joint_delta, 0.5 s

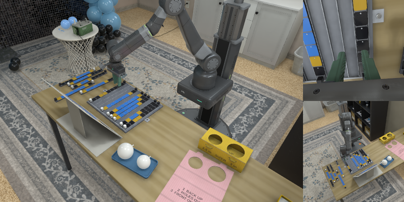R joints 29 44 77 0 58 -28, 508 -318 60, 0 0 -100, -2 -100 0, 27. Torso joints 337. Base. Camera 1175 572 841, -57 -52 -64, -69 72 2

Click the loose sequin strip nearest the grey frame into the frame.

R615517473496508402500 B500500500
